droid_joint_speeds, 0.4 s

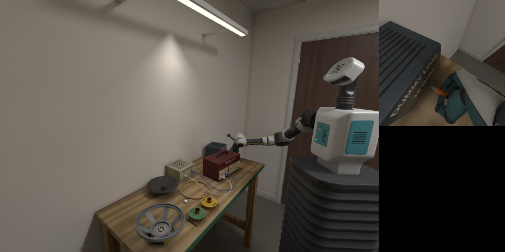R joints 1 52 74 33 -64 116, 402 -650 26, 53 20 -83, -31 -86 -40, 3, tips 18 34 106, 18 58 108, 7 45 62, -10 43 56, -22 42 50. Torso joints 439. Base. Camera 681 849 646, 5 -98 -22, -100 -5 0

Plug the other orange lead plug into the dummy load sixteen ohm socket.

[0.12, -0.05, -0.11, -0.04, -0.01, -0.09, 1.00, 0.000, 0.000, 0.000, 0.000, 0.000, 0.000, 0.000, 0.000, 0.000, 0.000, 0.000, 0.000, 0.000, 0.000, 0.000, 0.000, 0.000, 0.000, 0.000]
